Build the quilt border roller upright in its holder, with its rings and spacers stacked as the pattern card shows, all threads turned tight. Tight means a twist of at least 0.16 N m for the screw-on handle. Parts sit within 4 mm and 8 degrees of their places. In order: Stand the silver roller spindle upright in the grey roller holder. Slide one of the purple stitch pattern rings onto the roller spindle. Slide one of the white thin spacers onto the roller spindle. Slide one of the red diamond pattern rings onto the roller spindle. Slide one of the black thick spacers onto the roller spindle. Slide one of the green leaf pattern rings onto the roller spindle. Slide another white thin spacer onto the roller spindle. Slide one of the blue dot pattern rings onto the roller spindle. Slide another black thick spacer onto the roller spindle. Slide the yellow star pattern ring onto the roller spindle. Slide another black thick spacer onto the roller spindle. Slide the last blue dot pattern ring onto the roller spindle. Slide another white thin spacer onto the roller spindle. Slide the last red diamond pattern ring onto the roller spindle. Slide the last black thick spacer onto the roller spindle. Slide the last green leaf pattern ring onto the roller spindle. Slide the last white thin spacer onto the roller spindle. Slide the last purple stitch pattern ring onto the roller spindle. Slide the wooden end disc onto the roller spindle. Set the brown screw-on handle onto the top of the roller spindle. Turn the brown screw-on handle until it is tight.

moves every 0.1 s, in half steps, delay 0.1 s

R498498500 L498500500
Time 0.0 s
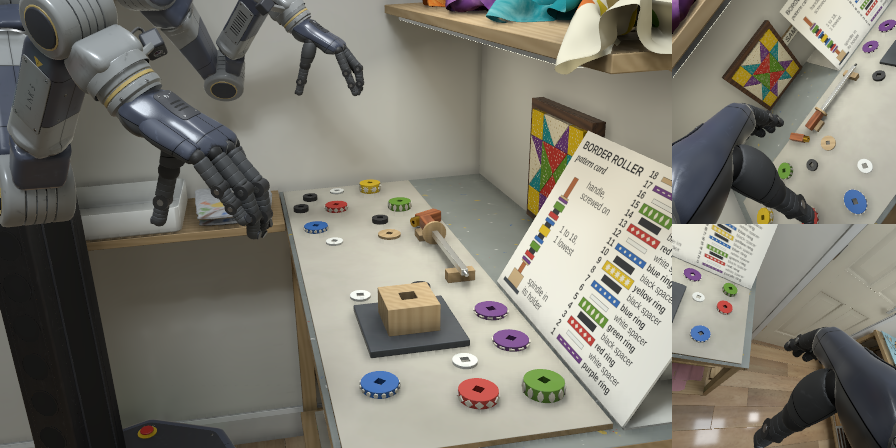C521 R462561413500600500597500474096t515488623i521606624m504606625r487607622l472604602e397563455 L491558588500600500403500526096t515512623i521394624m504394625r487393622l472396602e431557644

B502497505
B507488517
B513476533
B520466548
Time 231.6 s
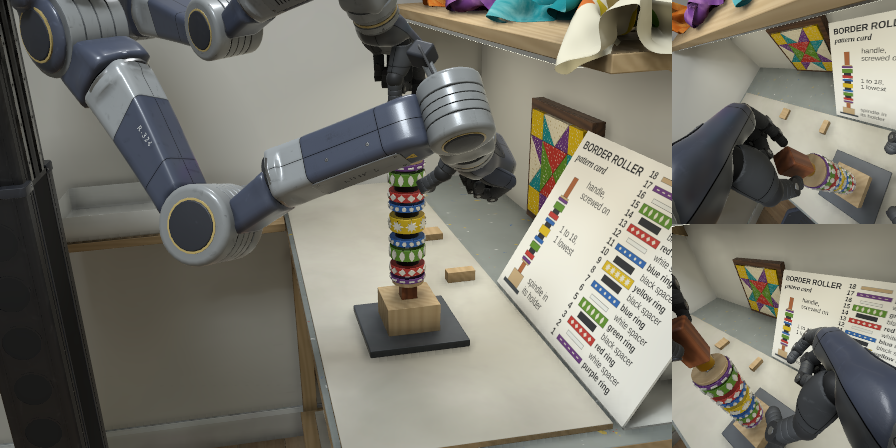C521 R533570459467570563589500546038t515510614i515583615m506543574r490540566l478539559e459568428 L520549481500600501454501411025t515481624i515426626m507456574r490460566l478461559e455519511

hold
L496500504
hold
Lt500498500i500502500
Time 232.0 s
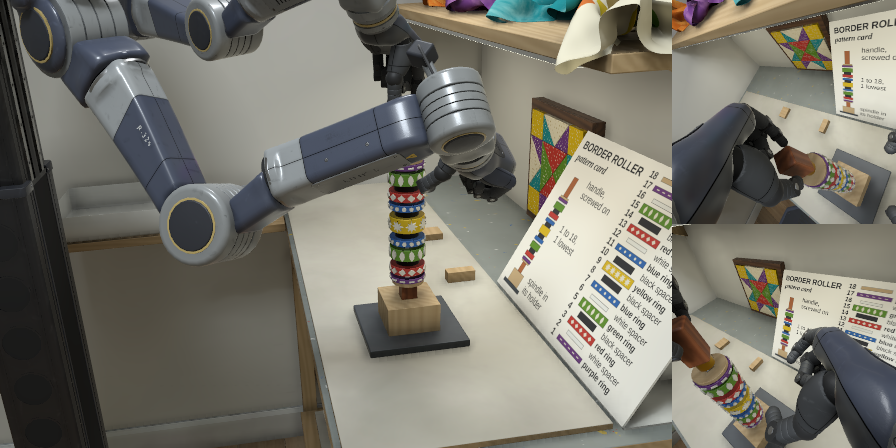C521 R533570459467570563589500546038t515510614i515583615m506543574r490540566l478539559e459567428 L520549481500600500454500411025t515481624i515426626m507456574r490460566l478461559e455520511

Lt500495500i500506500
Lt500495500
Lt500495500i500506500
Lt500496500i500506500
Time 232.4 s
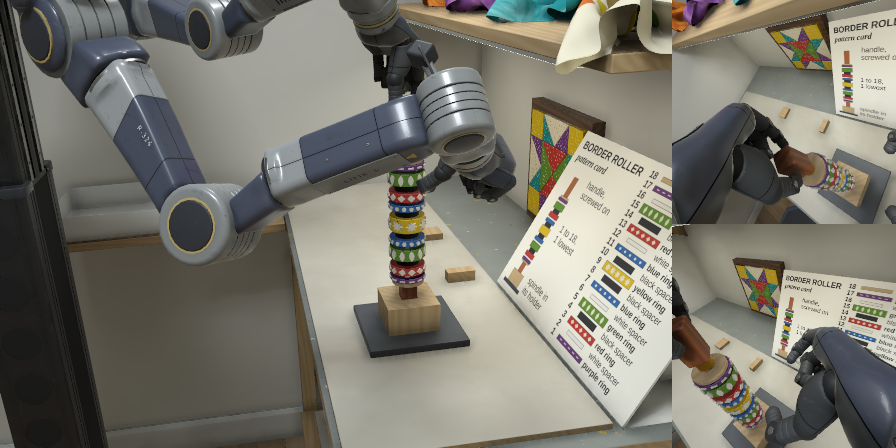C521 R533570459467570563589500546038t515510614i515583615m506543574r490540566l478539559e459567428 L520549481500600500454500411019t515477624i515430626m507456574r490460566l478461559e455520511

Lt500496500i500506500
Lt499495500i500506500
Lt500498499i500503499
Lt501490497i502511496m500500498r500500498l501500499
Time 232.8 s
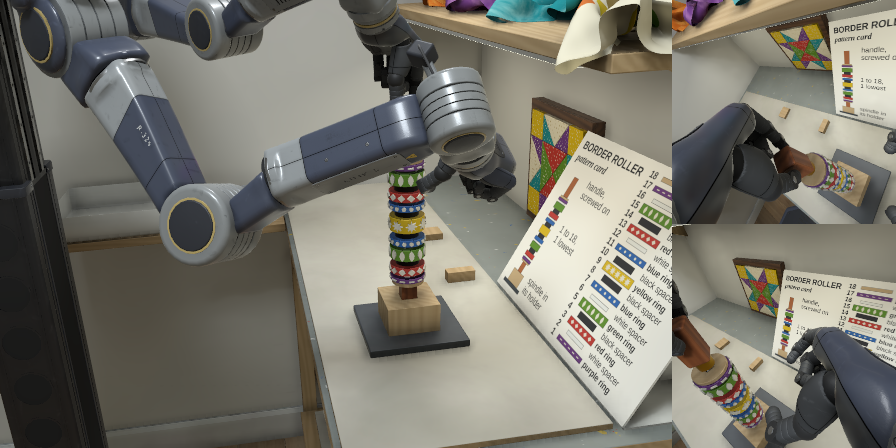C521 R533570459467570563589500546038t515510614i515583615m506543574r490540566l478539559e459567428 L520549481500600500454500411012t515473624i516437625m507456573r490460565l479461559e455520511

Lt502482494i503518493m500500497r500500497l501500497
Lt502478493i503521492m500500497
L496498504500516500500m500500497r500500497l501500497
L496498504500536500500m500500497r500500497
L496498504500548498500m500500497l500500498
L496498504500550498500m500500497r500500497l500500498
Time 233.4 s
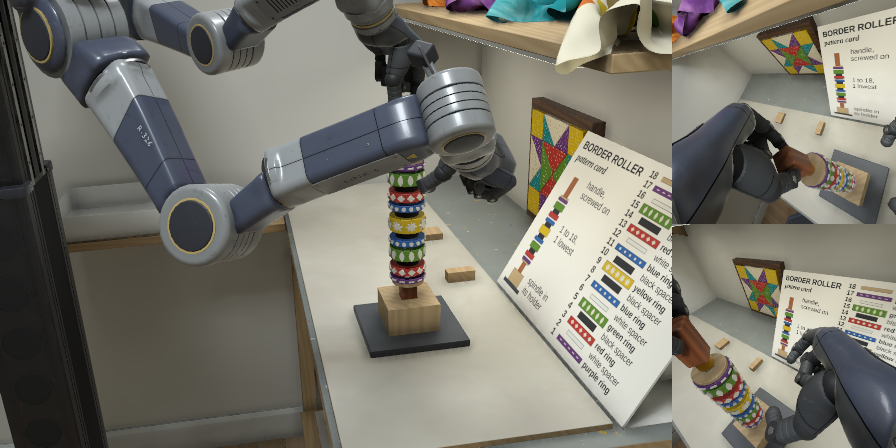C521 R533570459467570563589500546038t515510614i515583615m506543574r490540566l478539559e459567428 L520549481500600500439500421011t516472624i515437625m507456570r490460561l479461555e454532514

L496498502500564500500
L498498500500586500500m500500497r500499497l500499498
L498498502500600500500
L496498502500604500500m500500497r500499498l500499498
